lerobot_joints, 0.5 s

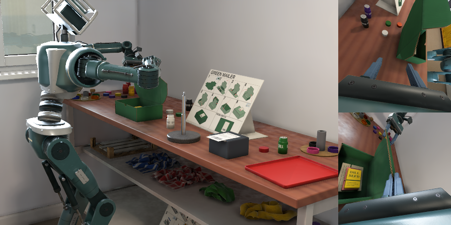R joints 82 66 -79 128 74 -27 -47, 467 -92 245, 55 76 -36, 55 0 84, 2. L joints 94 49 -92 72 133 -79 -65, 541 212 186, -5 -68 -74, -99 -5 11, 66. Torso joints 395. Base. Camera -777 -2150 577, 53 82 -22, 84 -55 1
{"right_j1.pos": 81.8, "right_j2.pos": 65.8, "right_j3.pos": -78.9, "right_j4.pos": 127.7, "right_j5.pos": 74.2, "right_j6.pos": -26.7, "right_j7.pos": -47.2, "right_grip.pos": 2, "left_j1.pos": 94.3, "left_j2.pos": 49.2, "left_j3.pos": -91.7, "left_j4.pos": 72.3, "left_j5.pos": 132.9, "left_j6.pos": -79.0, "left_j7.pos": -64.9, "left_grip.pos": 60, "t1.pos": 395.5, "forward.pos": 0.0, "left.pos": 0.0, "turn_left.pos": 0.0}

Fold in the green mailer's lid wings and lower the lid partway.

{"right_j1.pos": 81.7, "right_j2.pos": 65.7, "right_j3.pos": -78.9, "right_j4.pos": 127.6, "right_j5.pos": 74.4, "right_j6.pos": -26.6, "right_j7.pos": -47.0, "right_grip.pos": 0, "left_j1.pos": 91.0, "left_j2.pos": 36.7, "left_j3.pos": -88.3, "left_j4.pos": 56.2, "left_j5.pos": 138.6, "left_j6.pos": -87.7, "left_j7.pos": -86.9, "left_grip.pos": 60, "t1.pos": 394.5, "forward.pos": 0.0, "left.pos": 0.2, "turn_left.pos": 0.0}
